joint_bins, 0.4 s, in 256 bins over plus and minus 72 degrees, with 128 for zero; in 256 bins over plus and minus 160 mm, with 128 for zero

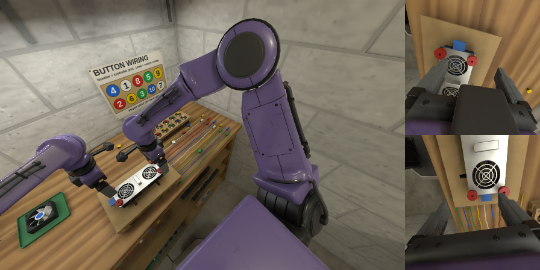R joints 145 7 30 107 -14 -57 137, 462 -94 143, 0 0 -100, 98 20 0, 94. L joints 90 33 93 96 -53 -114 -159, 509 95 137, 0 0 -100, 98 19 0, 94. Torso joints 773. Base. Camera 113 -51 630, 53 -44 -72, -63 -77 0

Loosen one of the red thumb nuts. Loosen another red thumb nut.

127 128 128 128 128 129 128 255 128 128 128 128 128 128 128 255 128 128 128 128
